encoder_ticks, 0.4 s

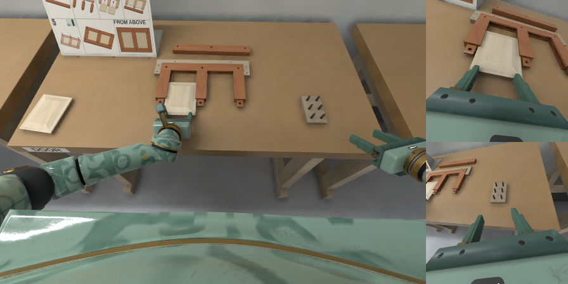R joints 69 97 -116 125 -33 -23 -62, 365 -398 1007, 79 21 -58, 26 -97 0, 60. L joints 32 28 -75 89 -8 -67 -71, 512 135 881, 87 0 -50, 0 -100 0, 76. Torso joints 452. Base. Camera 96 1 1470, 47 1 -88, 2 -100 0
2837,3148,728,3468,1677,1788,1344,60,2418,2370,1197,3064,1952,1282,1242,76,452,0,0,2048

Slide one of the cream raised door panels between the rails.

2837,3147,729,3466,1678,1789,1344,60,2481,2324,1193,2943,1969,1359,1215,76,452,0,0,2048
